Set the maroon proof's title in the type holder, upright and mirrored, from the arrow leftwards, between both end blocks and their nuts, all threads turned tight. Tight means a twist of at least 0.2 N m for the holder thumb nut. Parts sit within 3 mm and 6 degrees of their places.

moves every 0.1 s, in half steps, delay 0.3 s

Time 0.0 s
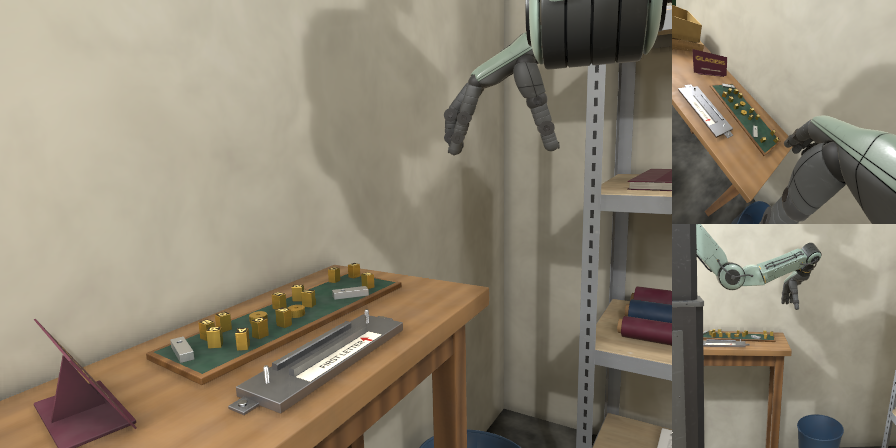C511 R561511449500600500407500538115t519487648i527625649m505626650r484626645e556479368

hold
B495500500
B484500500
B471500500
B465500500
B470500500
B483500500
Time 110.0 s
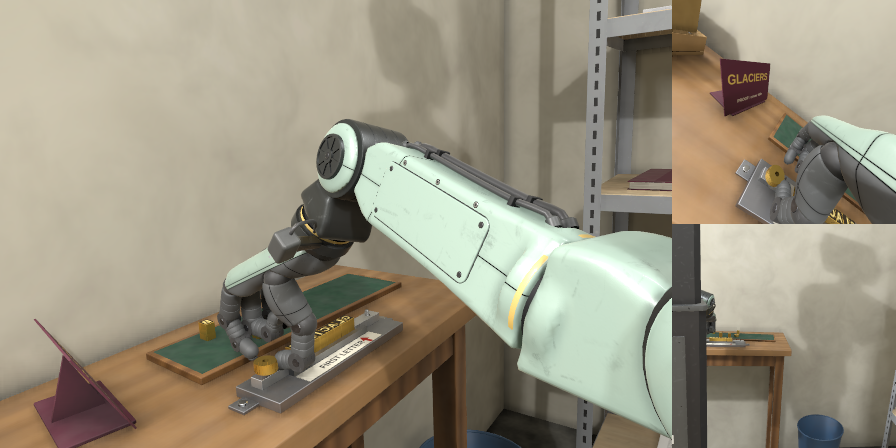C511 R476565386497600504422495563015t514532629i523579631m508552589r487549580e544525295

R545502557t501501500
R522502573t499500500
R486500548i500496499
R457498491
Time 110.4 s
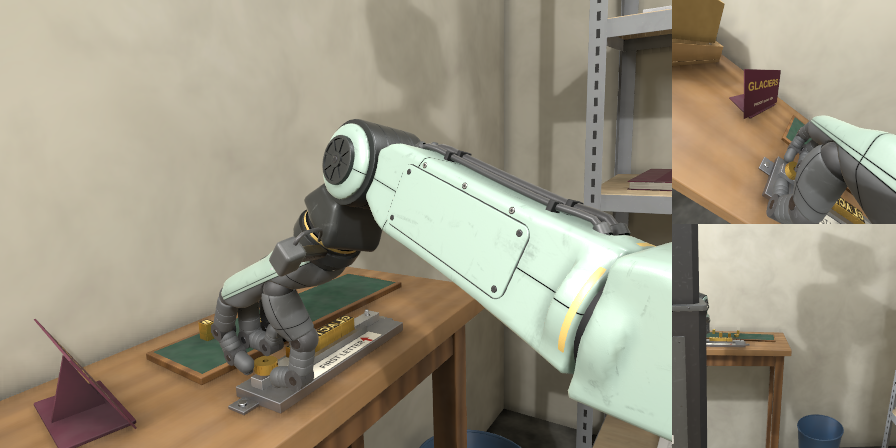C511 R478565380495600504422494562016t523533629i523584632m508552589r487549580e549524288

R451498439
R481498430
R513500450t509505498
R541504508t503502499
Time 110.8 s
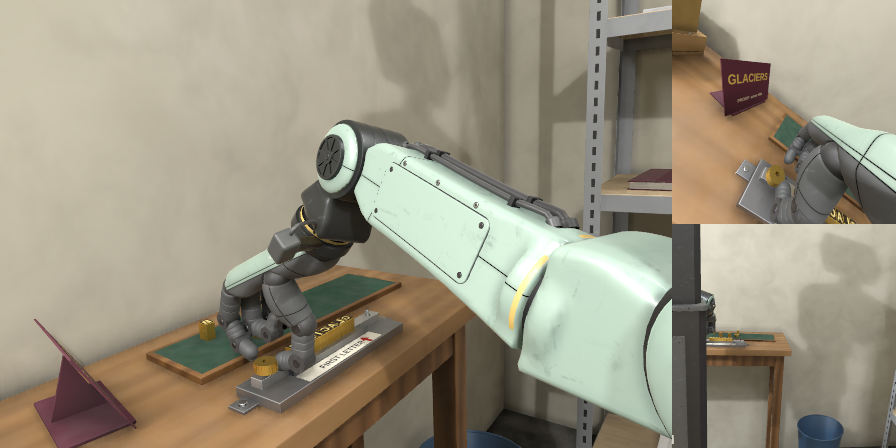C511 R476565386497600503422495563016t514531629i523579631m508552589r487549580e544525295

R547502558t501501500
R522500573
R485500550
R458498494
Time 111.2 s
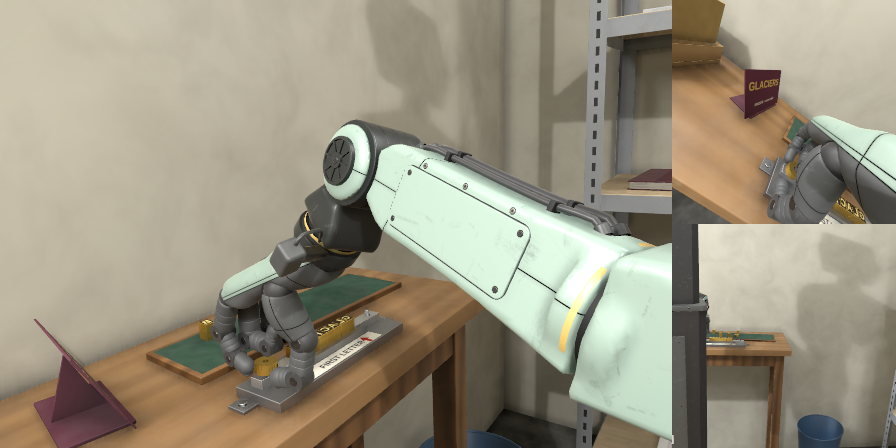C511 R478565380495600504422494562016t523533629i524584632m508552589r487549580e549524288

R453500440
R482500428
R511500449t508503498
R538502507t503501499
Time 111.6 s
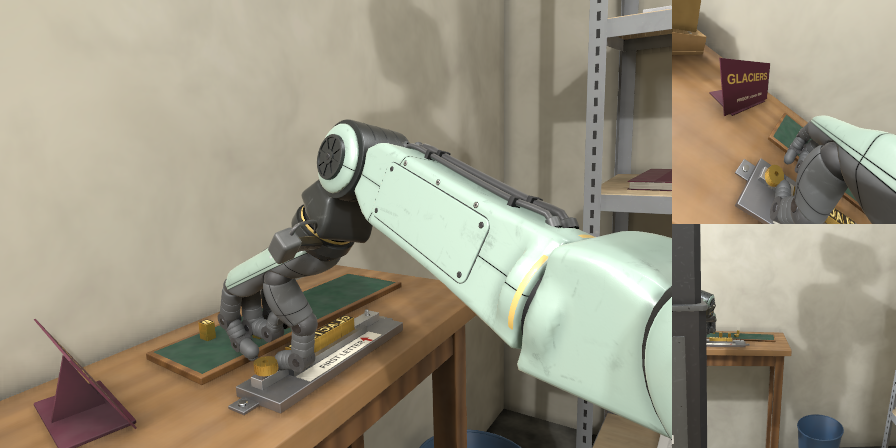C511 R476565388496600503422495563014t519532629i523579631m508552589r487549580e544525295

R545502557t501500500
R522502571
R484500547
R457498491
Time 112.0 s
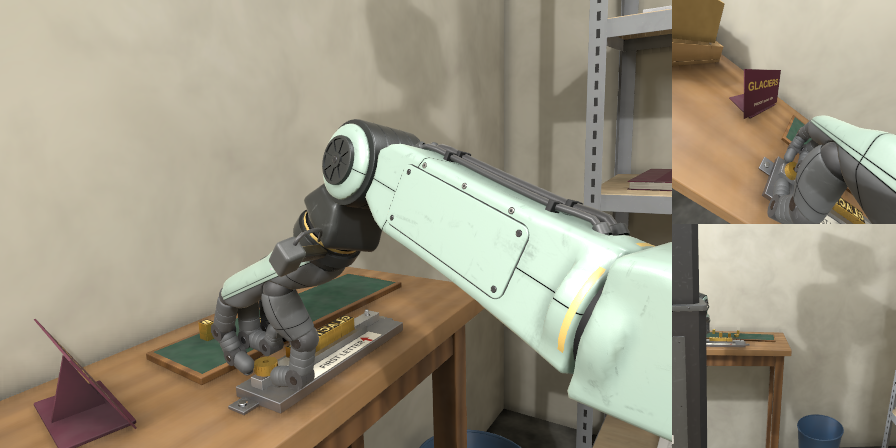C511 R478565380495600504422494562016t522533629i524584632m508552589r487549580e549524288

R453500442
R481500430
R512500445t509503498
R538502505t503502499
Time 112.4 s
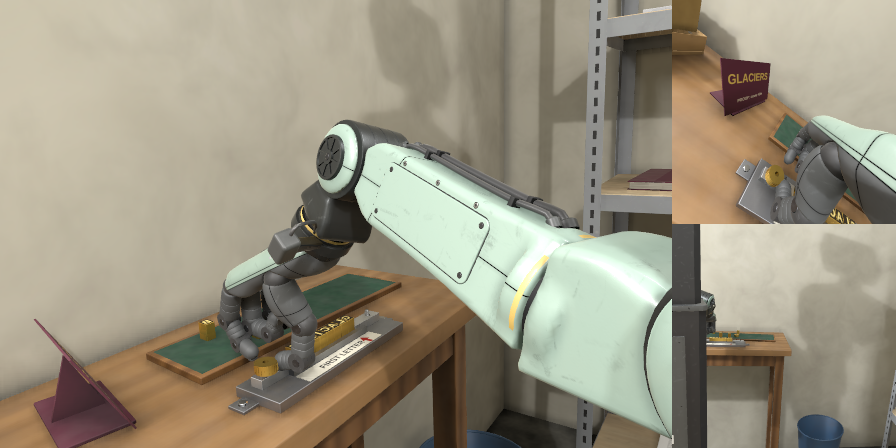C511 R476565386496600504422495563015t514532629i523579631m508552589r487549580e544525295

R545502557
R523500576t501500500
R487502550
R456498493
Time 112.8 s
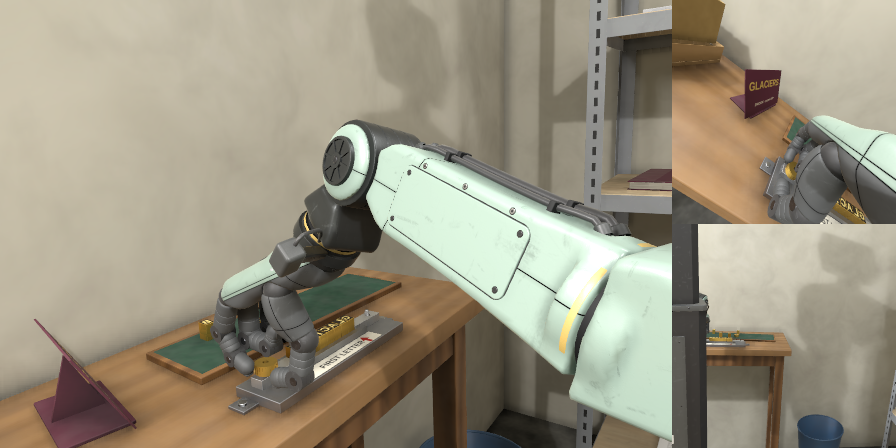C511 R478565380495600504422494562016t522533629i524584632m508552589r487549580e549524288

R451498439
R482498428t503501500
R512502447t509504498
R538504505t503502499
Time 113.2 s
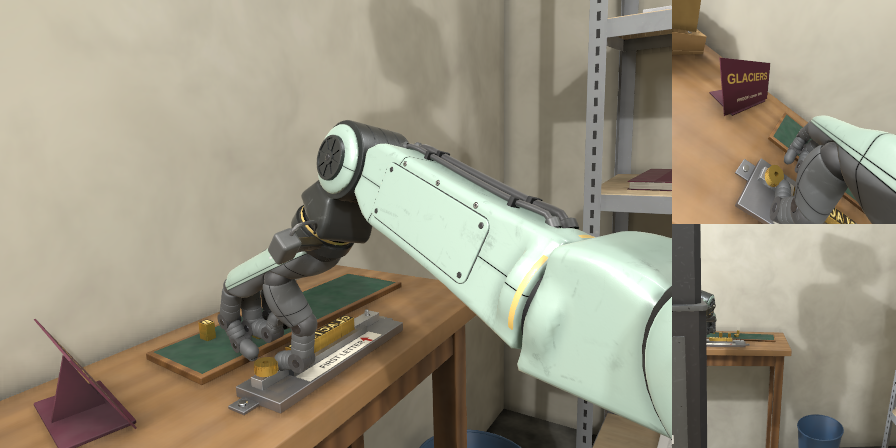C511 R476566388496600503422495563015t519532629i523579631m508552589r487549580e544525295

R545500557t501500500
R522500573
R486500548
R459498492
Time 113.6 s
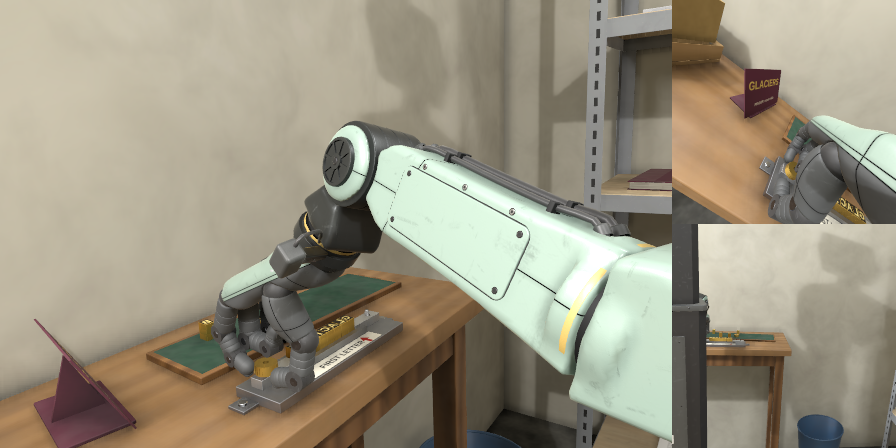C511 R478565380495600504422494562016t522534628i524584632m508552589r487549580e549524288

R452500446
R473500450
R497504476
R508504502t510503498
